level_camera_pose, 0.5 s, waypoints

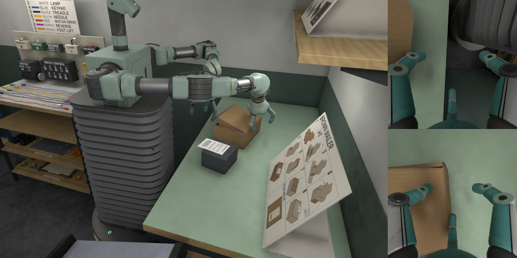R 311 548 1046, 22 91 34, 39 24 -89, 87, tips 0 -52 147, 45 26 147, -44 26 147. L 54 577 1183, -16 98 -6, -94 -17 -28, 114, tips 0 65 147, 56 -32 147, -56 -33 147. Base. Camera 645, 0 49 87, 100 -1 0
R578637512522591534539524411087t500500500i500500500m500500500 L513644546484598494406483472114t500500500i500500500m500500500 B500500500

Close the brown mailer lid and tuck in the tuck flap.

R578637512521591535539525411087t500500499m499500500 L517650544496599487404492472115t500500501i503499499m500500501
